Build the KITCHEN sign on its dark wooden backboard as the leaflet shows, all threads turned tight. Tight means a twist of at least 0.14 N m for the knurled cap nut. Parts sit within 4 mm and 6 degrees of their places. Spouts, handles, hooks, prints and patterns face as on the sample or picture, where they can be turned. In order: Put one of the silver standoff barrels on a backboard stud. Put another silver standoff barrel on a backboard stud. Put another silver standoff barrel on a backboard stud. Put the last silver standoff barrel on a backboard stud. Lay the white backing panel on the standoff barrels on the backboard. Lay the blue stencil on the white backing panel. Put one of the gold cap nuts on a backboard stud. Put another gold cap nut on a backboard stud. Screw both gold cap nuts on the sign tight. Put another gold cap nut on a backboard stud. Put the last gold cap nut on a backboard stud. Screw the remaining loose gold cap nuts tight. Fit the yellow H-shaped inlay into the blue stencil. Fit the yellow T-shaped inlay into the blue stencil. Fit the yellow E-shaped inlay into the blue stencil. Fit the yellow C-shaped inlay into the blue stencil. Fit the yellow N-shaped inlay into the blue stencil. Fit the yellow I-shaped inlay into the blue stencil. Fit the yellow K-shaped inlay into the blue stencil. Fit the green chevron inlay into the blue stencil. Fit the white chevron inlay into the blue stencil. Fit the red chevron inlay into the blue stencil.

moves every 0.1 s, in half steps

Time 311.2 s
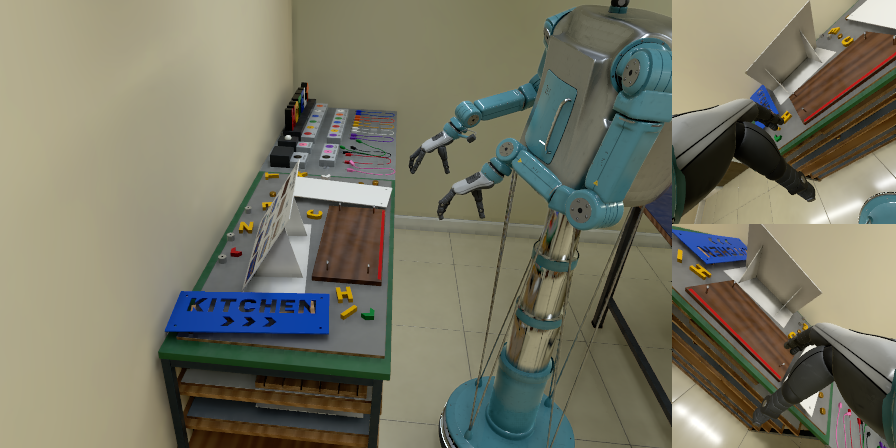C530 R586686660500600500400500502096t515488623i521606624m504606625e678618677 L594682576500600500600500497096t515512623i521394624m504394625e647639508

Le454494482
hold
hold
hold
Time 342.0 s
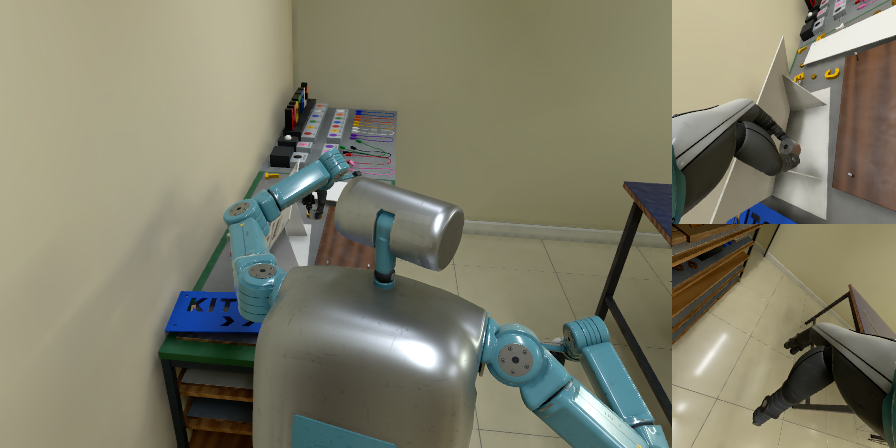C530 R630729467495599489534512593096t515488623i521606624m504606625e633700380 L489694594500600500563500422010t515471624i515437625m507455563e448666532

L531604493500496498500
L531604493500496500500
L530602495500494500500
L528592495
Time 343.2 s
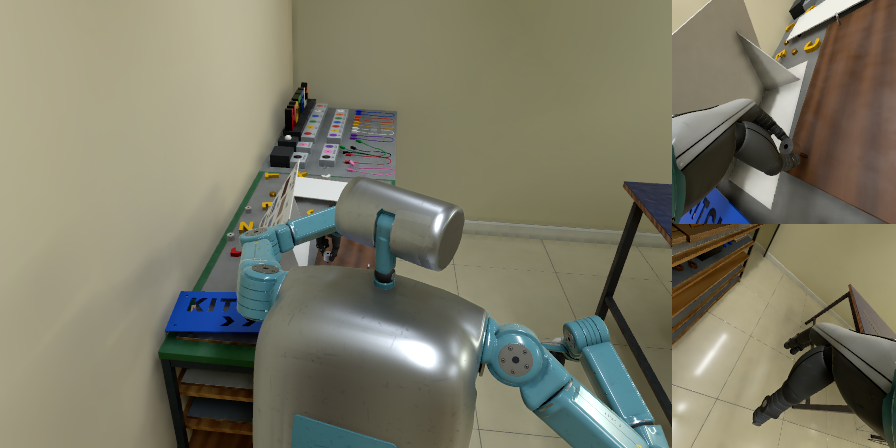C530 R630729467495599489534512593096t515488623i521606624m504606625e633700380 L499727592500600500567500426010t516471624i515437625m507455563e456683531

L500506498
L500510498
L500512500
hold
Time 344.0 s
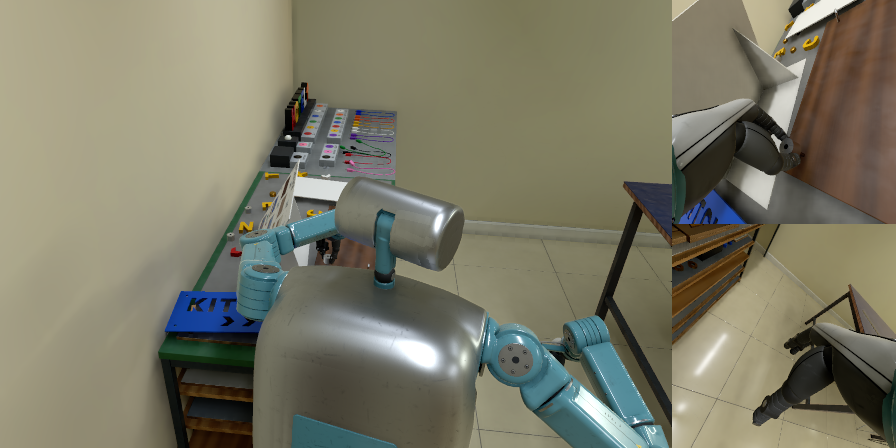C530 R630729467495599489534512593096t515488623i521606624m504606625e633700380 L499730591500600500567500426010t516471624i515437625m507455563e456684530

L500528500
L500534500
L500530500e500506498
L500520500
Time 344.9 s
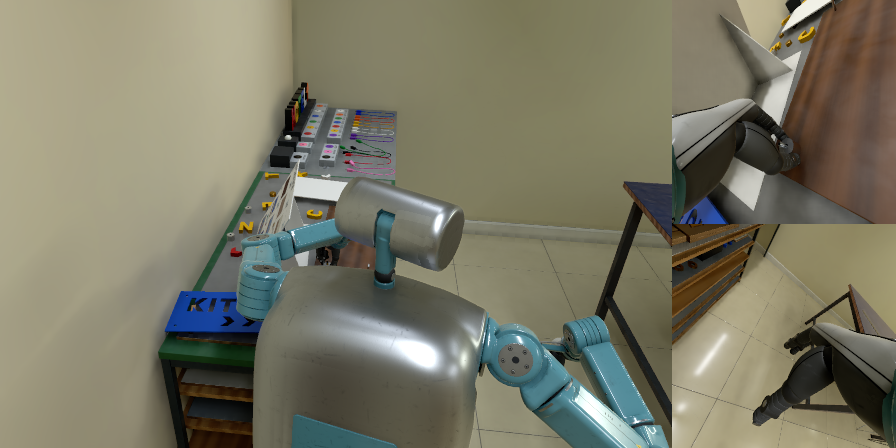C530 R630729467495599489534512593096t515488623i521606624m504606625e633700380 L499738591500600500567500426010t516471624i515437625m507455563e456686530

hold
L500500500500498500500t502488497i502512497
Lt500496499i500504499
Lt500501500i500499500
Lt500501500
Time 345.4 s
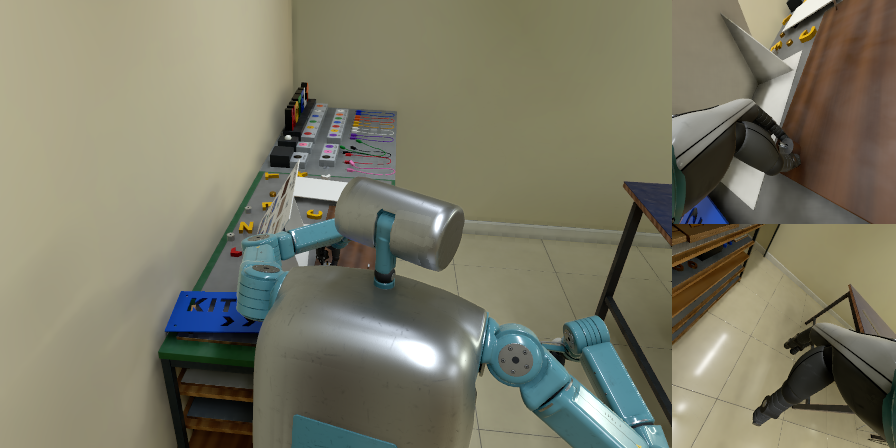C530 R630729467495599489534512593096t515488623i521606624m504606625e633700380 L499738591500600500568500426012t516472625i515436626m507455563e456686530

L500498500500502500500t500502500i500498500
L500490500t500502500i500498500
L500456500t500506500i500494500m500500502
L500428500t500507500i500492500m500501505
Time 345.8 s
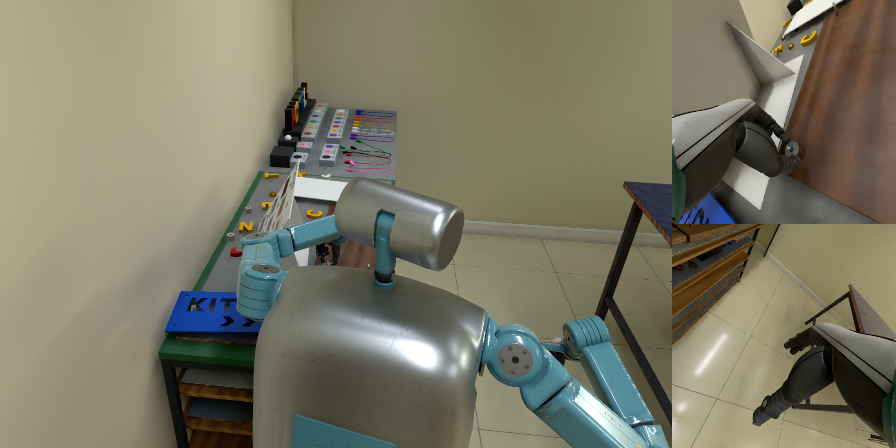C530 R630729467495599489534512593096t515488623i521606624m504606625e633700380 L499734591500600500567500426016t516475625i515433626m507455563e456685530

L500444500m500500506
L500478500m500500506
Lm500500506
hold
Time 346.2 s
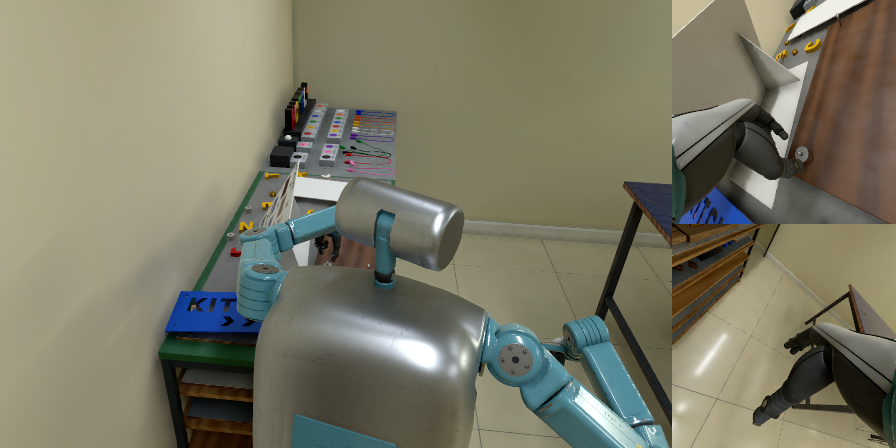C530 R630729467495599489534512593096t515488623i521606624m504606625e633700380 L499727591500600500567500426024t516480625i515426626m507456572e455682531

Lm500501503
Rm500499500
Ri498500500m500485500
Ri496500500m500453485
Ri495500500m501445465
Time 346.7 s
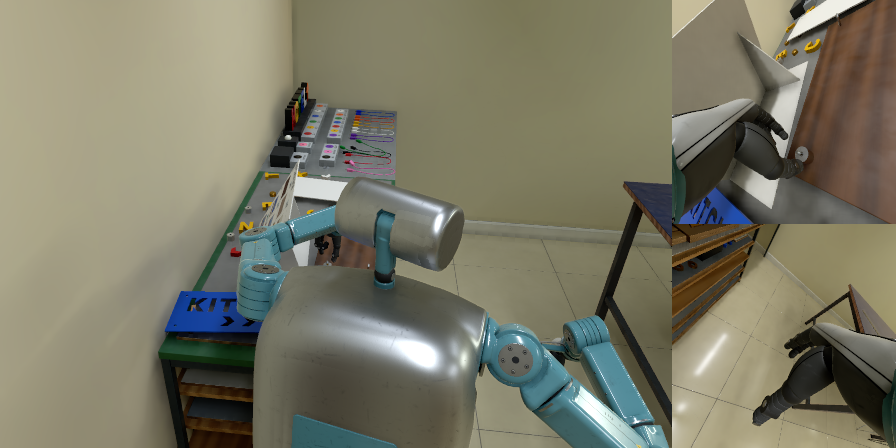C530 R630729467495599489534512593093t515488623i519606624m504586624e633700380 L499727591500600500567500426024t516481625i515426626m507457574e455682531

Rm502458453
Ri498500500m502482464
hold
hold
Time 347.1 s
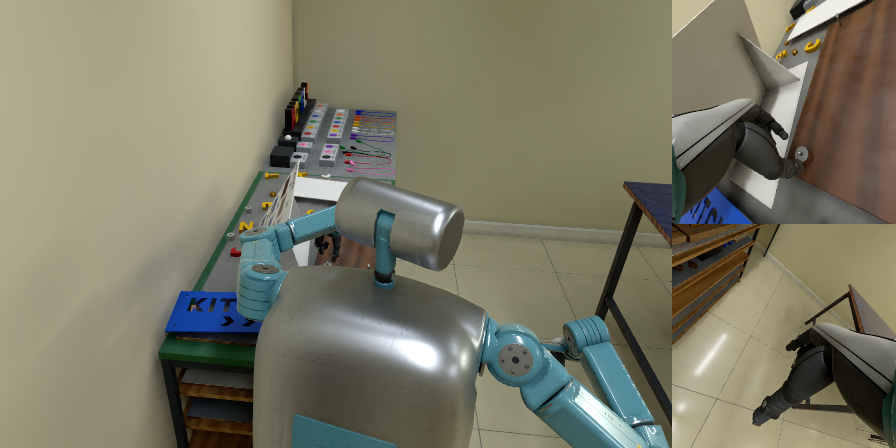C530 R630729467495599489534512593072t515488623i516605624m506544576e633700380 L499727591500600500567500426024t516481625i515426626m507457574e455682531

Rm500499498
R511496511500502500500t500505501i499495501 L501498486
R531490529502504500500t500511501i500489501 L502494458
R549486548502506500500t500512501i500488501 L506490433
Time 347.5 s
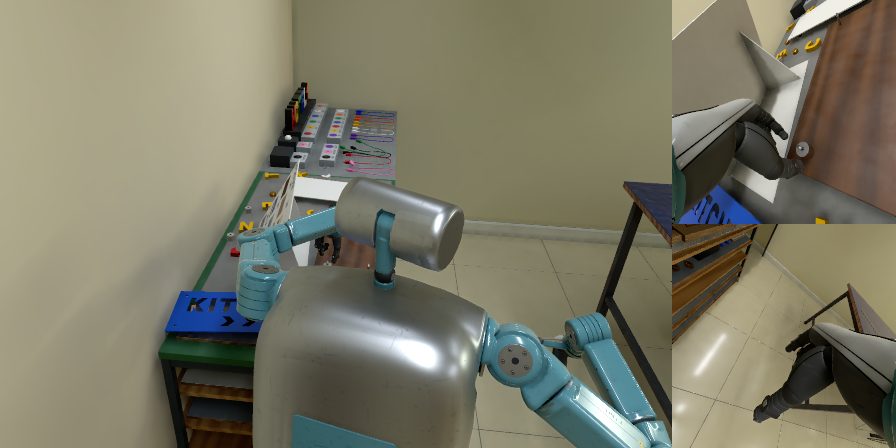C530 R633728470495599489535512593064t515493624i515599625m506543574e635699383 L499726588500600500567500426024t516481625i515426626m507457574e454683530

R562482559504508498500t500513500i500487500 L508486417e473502494
R566480566504510498500t500512500i500487500 L510486409e474486498
R569480568504510498500t500513500i500487500 L509484405e478466504
R568480566504510498500t500513500i500488500 L509484405e483448508
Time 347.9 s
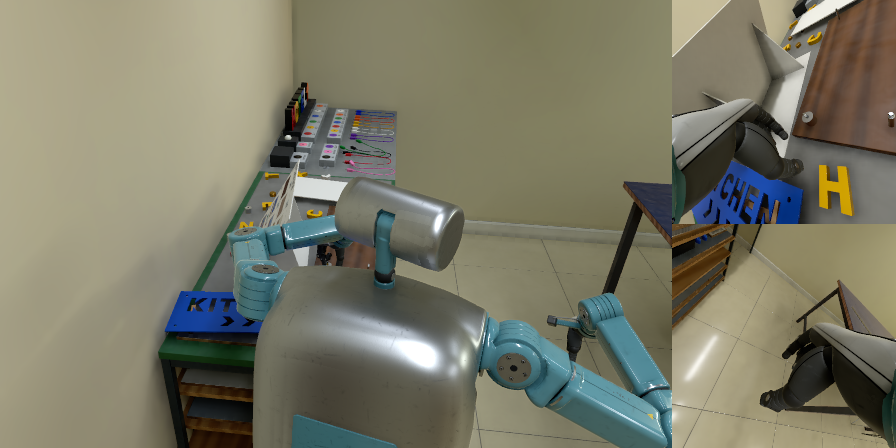C530 R644725481496599491541510591043t515507624i515585625m506543574e645690394 L501724572500600501567500426024t516481625i515426626m507457574e448681530

R566480564506510497500t500506500i500495500e523480554 L508486409e491436511
R560482559506508497500t501517498i501484498m500500497e511506555 L506488417e499440510
R549486550504506498500t500501500i500498500m500501500 L505488429e505450508
R533490535502504498500t499500500i500498500m500500501 L504492451e507466505
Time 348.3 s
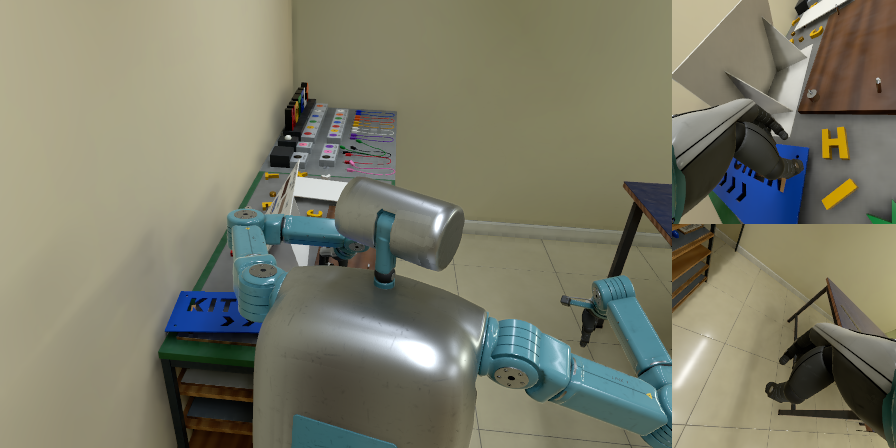C530 R659721495496600494547507588019t516522624i516570624m506543573e649688405 L503721552500600501567500426024t516481625i515426626m507457574e447669532

Rt499496501i499506501 L502496478e502484502
R502500504 Le502496502
hold
L500500500
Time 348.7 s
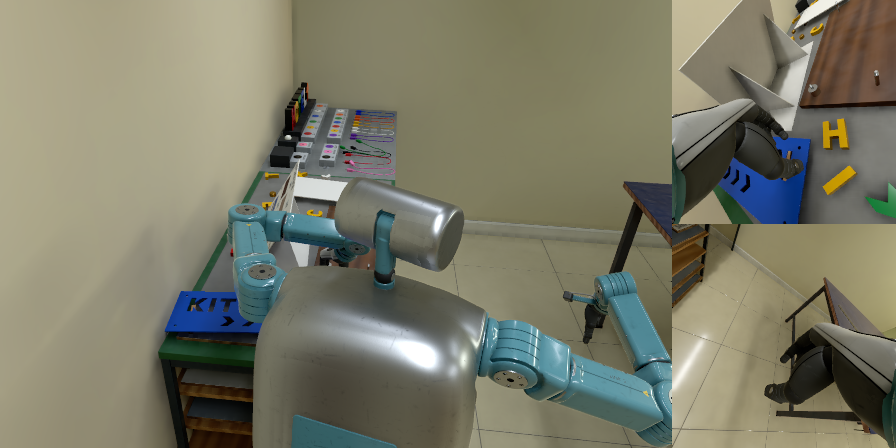C530 R661721497497600495548506588026t515518625i515575625m506543575e649689408 L503721549500600500567500426024t516481625i515426626m507457574e448667532

hold
B501497505
B502491513
B503484522
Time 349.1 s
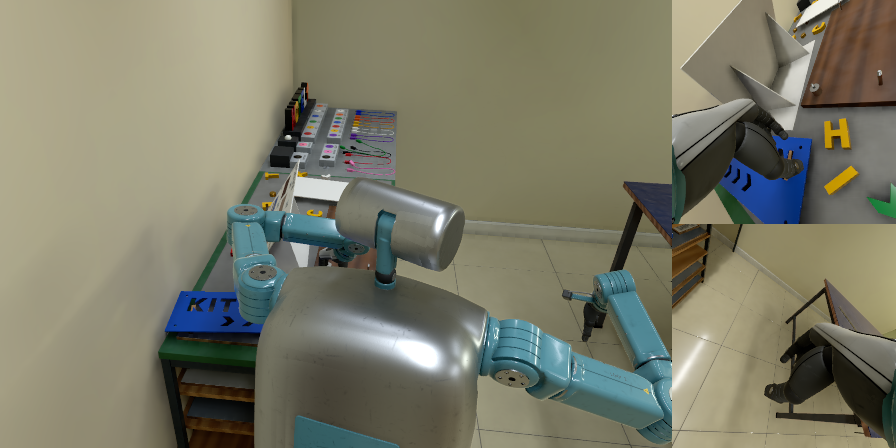C530 R661720499497600495546506589026t515518625i515575625m506543575e650689410 L502720549500600500568500427024t516481625i515426626m507457574e448667531

B504478531
R502500500 B506473539
B508468547
B509462555
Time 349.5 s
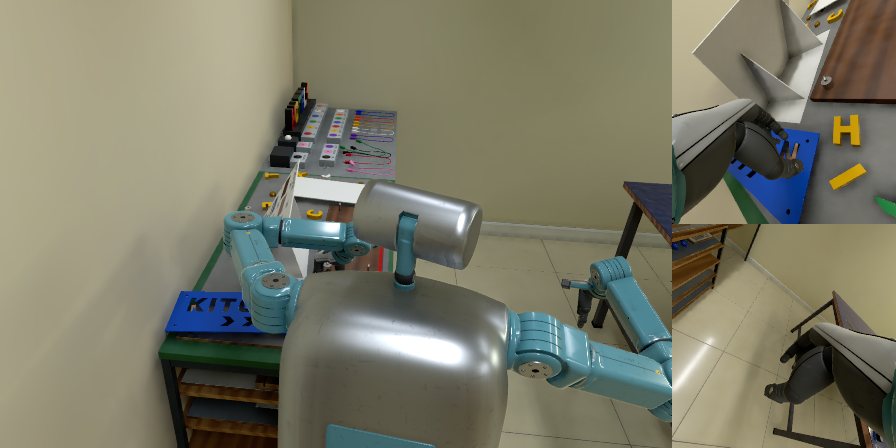C530 R662720514498600494536506593026t515518625i515575625m506543575e662689424 L499720545500600500576500435024t516481625i515426626m507457574e447667521

B510458561
B512454566
B513451571
B514449576
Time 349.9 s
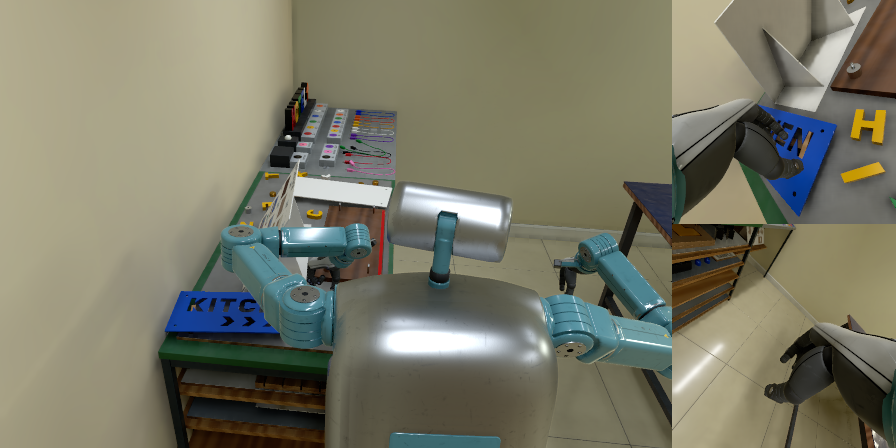C530 R662720536499600494519506598026t515518625i515575625m506543575e679689452 L495720539500600500586500449024t516481625i515426626m507457574e449667504

B514447578
B514446580
B514445580
B515445580
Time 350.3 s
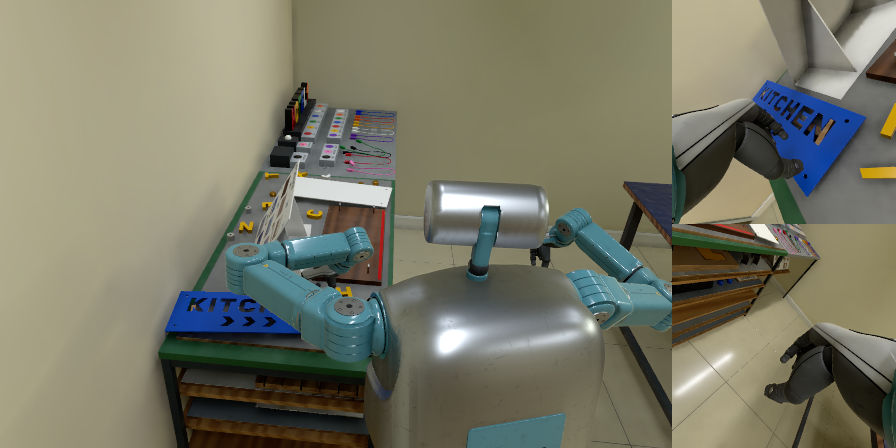C530 R652720571501600494492506599026t515518625i515575625m506543575e691689490 L492720528500600500597500474024t516481625i515426626m507457574e455667484

B515446579
B514448576
B513451573
B512454568
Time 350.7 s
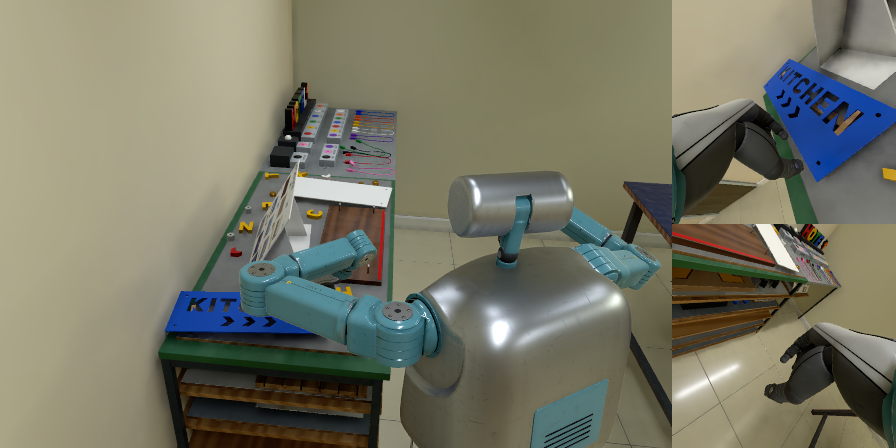C530 R637720598502600494469506595026t515518625i515575625m506543575e694689528 L491720519500600500600500498024t516481625i515426626m507457574e465667467

B511457563
B509461557
B508466550
B507471542
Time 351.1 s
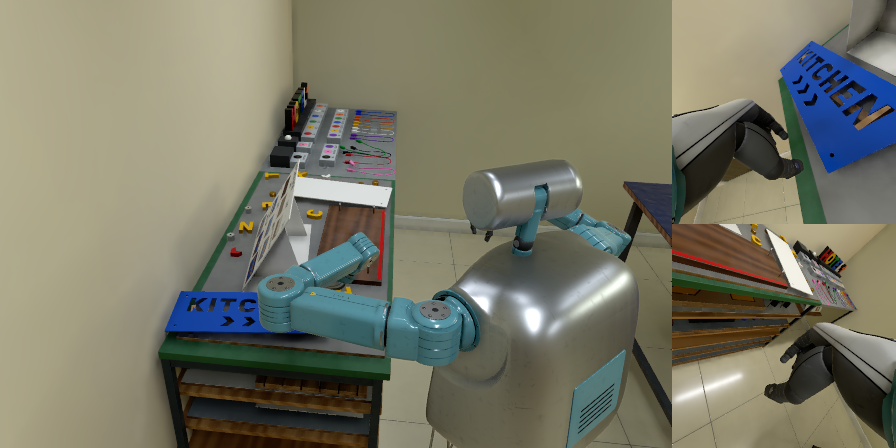C530 R622720615503600495453506588026t515518625i515575625m506543575e690689556 L492720511500600500599500515024t516481625i515426626m507457574e476667456

B505477534
B503482525
B502489516
B501495508
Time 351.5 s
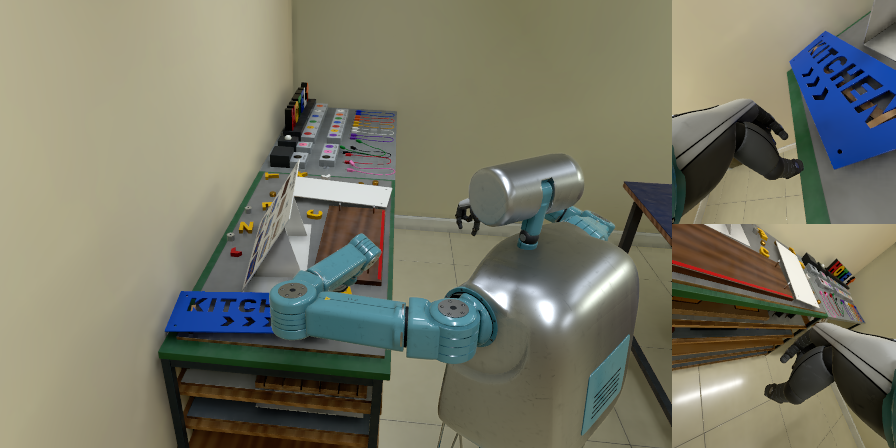C530 R614720622503600495446506584026t515518625i515575625m506543575e686689569 L493720508500600500597500524024t516481625i515426626m507457574e481667451

B501496504
B502492507
B504485514
B505477521
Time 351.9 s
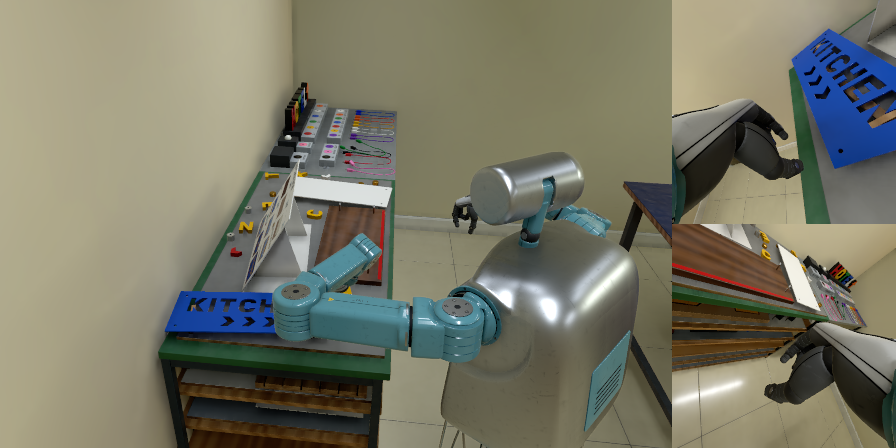C530 R611720625504600495443506582026t515518625i515575625m506543575e685689574 L493720508500600500597500526024t516481625i515426626m507457574e483667451

B507469527
B509463532
B511458538
B512453543
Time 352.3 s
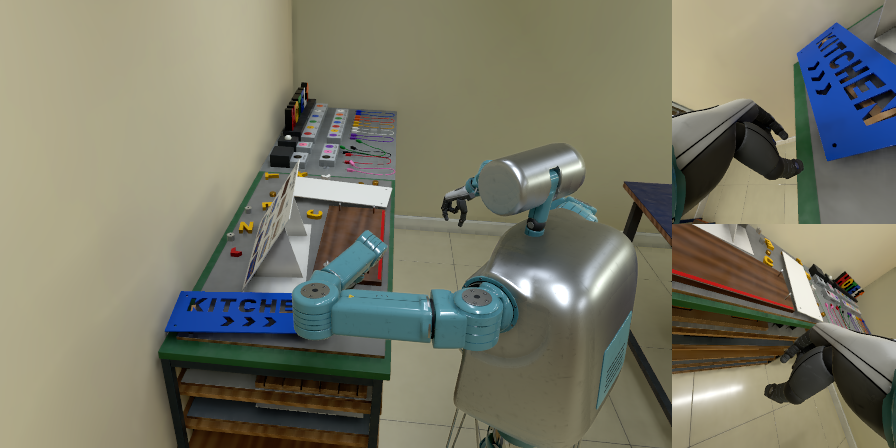C530 R604720637504600495436506576026t515518625i515575625m506543575e683689593 L498720509500600500594500535024t516481625i515426626m507457574e494667452

B514448548
B515443551
B516439555
B517437558
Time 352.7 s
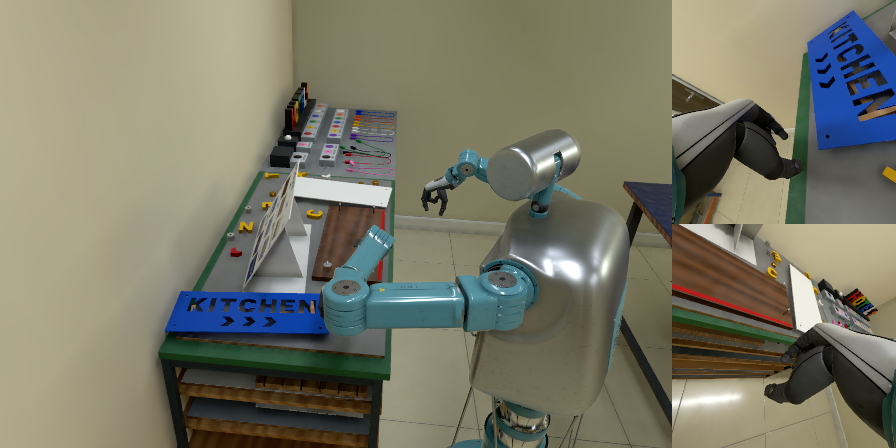C530 R590720655505600496425506566026t515518625i515575625m506543575e674689624 L505720513500600500587500549024t516481625i515426626m507457574e509667455

B518435560
B519433561
B519432562
B519432562
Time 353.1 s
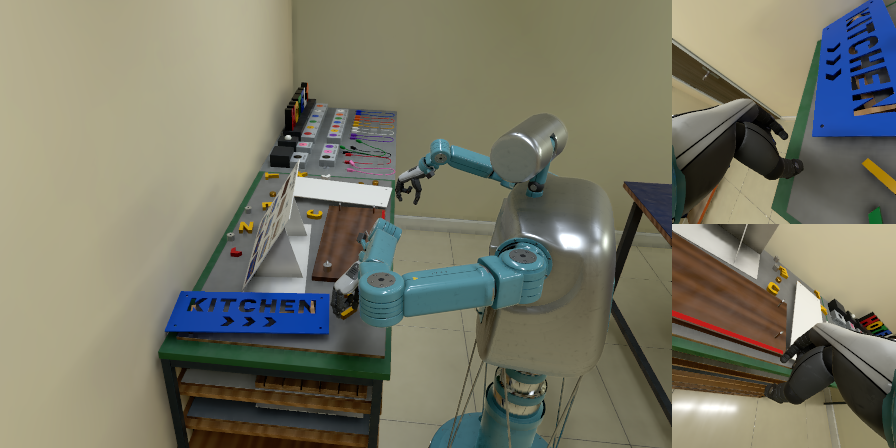C530 R569720674505600497414506550026t515518625i515575625m506543575e658689659 L512720518500600500576500565024t516481625i515426626m507457574e527667462

B519432562
B519433561
B518435559
B517438557
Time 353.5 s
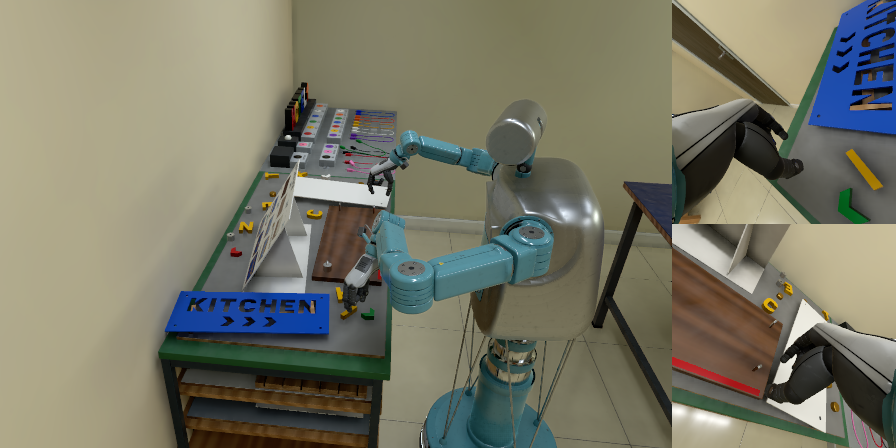C530 R545721689506600498406506533026t515518625i515575625m506543575e635689690 L518720525500600500563500578024t516481625i515426626m507457574e544667473

B515442554
B514446550
B513450545
B512455540
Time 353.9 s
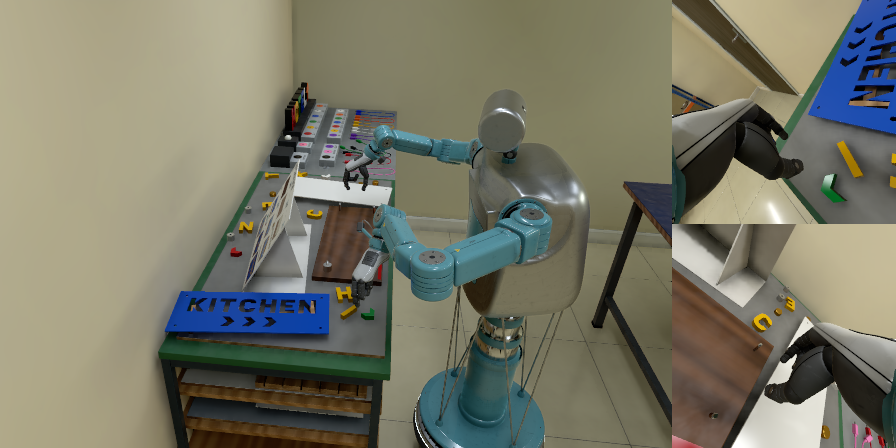C530 R523720697506600499402506518026t515518625i515575625m506543575e612689713 L522720530500600500550500587024t516481625i515426626m507457574e556667483

B510461535
B508467530
B506474524
B505481518
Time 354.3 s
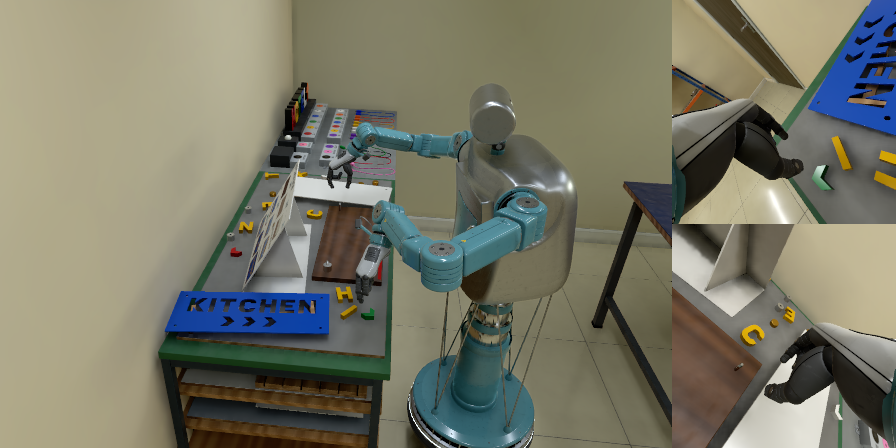C530 R510721700506600499401506509026t515518625i515575625m506543575e596689724 L524720535500600500542500591024t516481625i515426626m507457574e562667491

B503487512
hold
B498497503
B495493507
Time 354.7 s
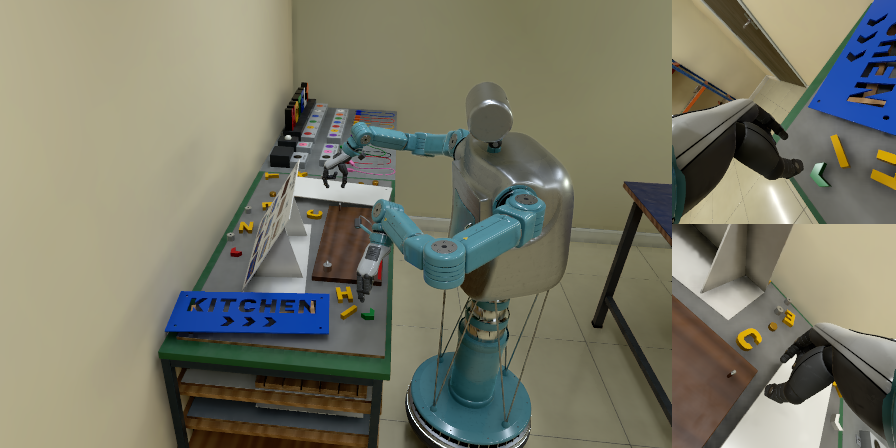C530 R506720700506600500400506507026t515518625i515575625m506543575e593689727 L525720535500600500539500592024t516481625i515426626m507457574e564667492

B491486514
B487479521
B483473527
B480467532
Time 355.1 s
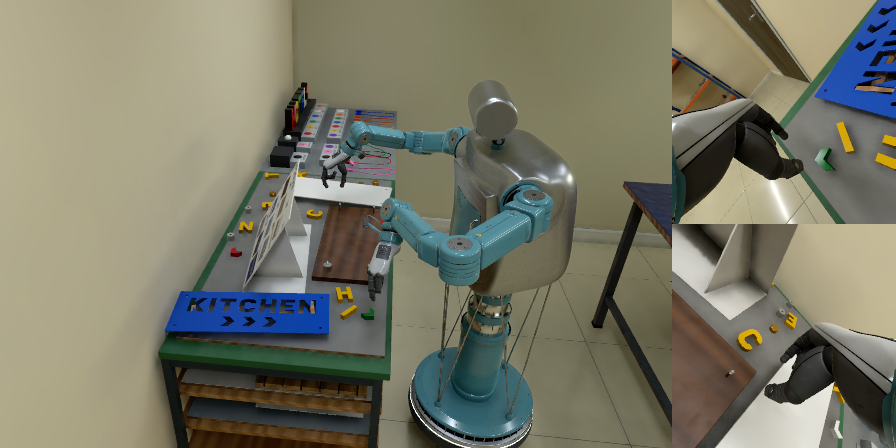C530 R505720701506600500400506501026t515518625i515575625m506543575e590689733 L534720537500600500534500594024t516481625i515426626m507457574e575667497

B477462537
B474457542
B471453547
B469449550
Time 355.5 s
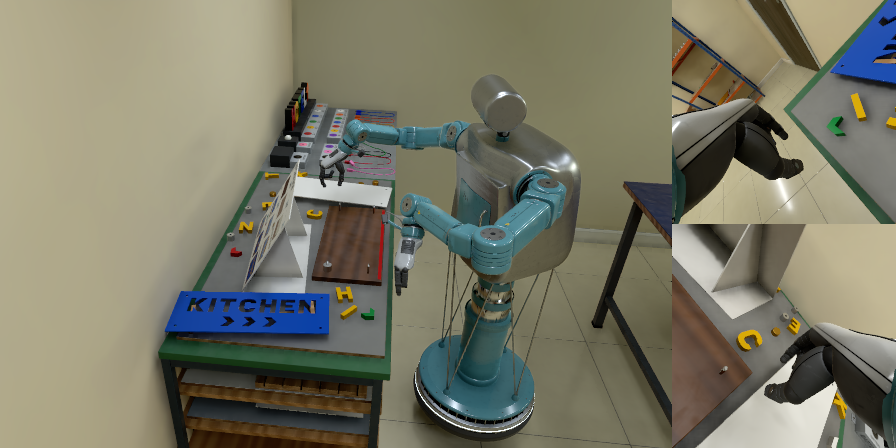C530 R503720703506600501401506488026t515518625i515575625m506543575e583689745 L552720544500600500522500598024t516481625i515426626m507457574e598667509

B468446553
B466443556
B465441559
B465439560
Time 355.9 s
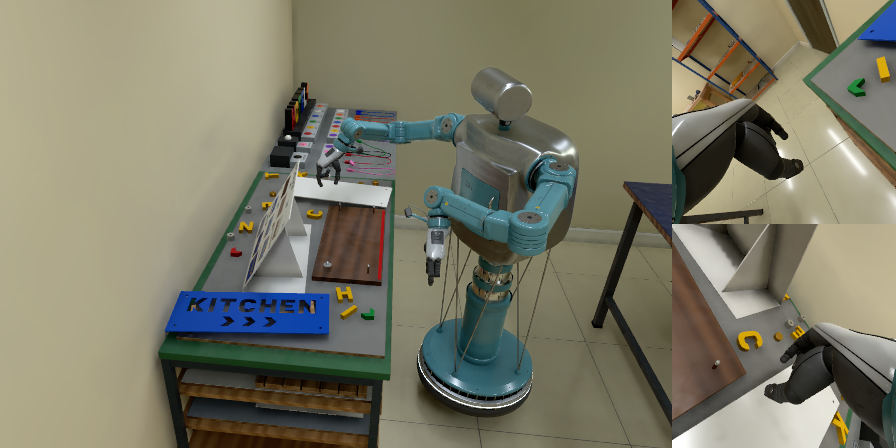C530 R500720705506600502404506471026t515518625i515575625m506543575e571689760 L575720557500600500505500600024t516481625i515426626m507457574e626667530

B464439560
B464439559
B465440559
B466441558
